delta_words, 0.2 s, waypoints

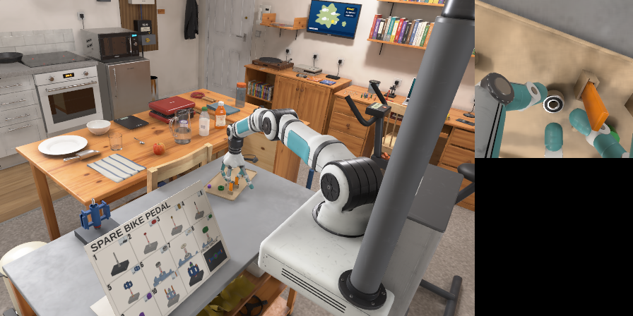R 35 830 1321, 0 100 0, -86 0 -51, 31, tips 0 -24 146, 111 -36 131, 14 19 146, -14 19 147, -109 -35 133. Base. Camera 1721, 3 47 88, 100 -7 0

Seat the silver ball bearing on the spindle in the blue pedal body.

R down 11 tipaway 0 open 1i501499499m500500501r500500500l496499496 B500500500
